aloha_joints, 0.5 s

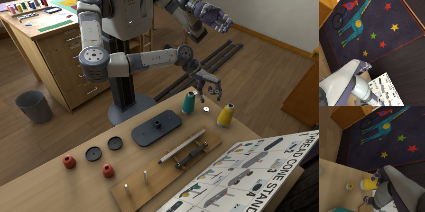R joints 74 36 -84 99 30 -56 26, 662 -105 87, 44 -27 -86, 71 69 15, 33, tips 15 14 124, 15 80 126, 6 43 74, -10 40 66, -21 39 60. L joints 46 20 -40 134 2 -85 140, 544 23 348, 62 -78 -2, -76 -61 22, 96, tips 15 12 123, 21 -106 124, 4 -106 125, -13 -107 122, -28 -104 102. Torso joints 660. Base. Camera 837 -660 601, -44 53 -73, 76 65 2
[0.809, 0.344, -0.700, 2.340, 0.036, -1.492, 2.438, 1.00, 0.015, 0.012, 0.123, 0.021, -0.106, 0.124, 0.004, -0.106, 0.125, -0.013, -0.107, 0.122, -0.028, -0.104, 0.102, 1.283, 0.630, -1.470, 1.727, 0.526, -0.976, 0.449, 0.34, 0.015, 0.014, 0.124, 0.015, 0.080, 0.126, 0.006, 0.043, 0.074, -0.010, 0.040, 0.066, -0.021, 0.039, 0.060, 0.660, 0.000, 0.000, 0.000]

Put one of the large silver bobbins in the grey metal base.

[0.809, 0.344, -0.701, 2.340, 0.036, -1.492, 2.438, 1.00, 0.015, 0.012, 0.123, 0.021, -0.106, 0.124, 0.004, -0.106, 0.125, -0.013, -0.107, 0.122, -0.028, -0.104, 0.102, 1.278, 0.565, -1.549, 1.688, 0.526, -1.010, 0.326, 0.35, 0.015, 0.013, 0.124, 0.015, 0.080, 0.126, 0.006, 0.043, 0.074, -0.011, 0.040, 0.066, -0.021, 0.039, 0.060, 0.660, 0.000, 0.000, 0.000]
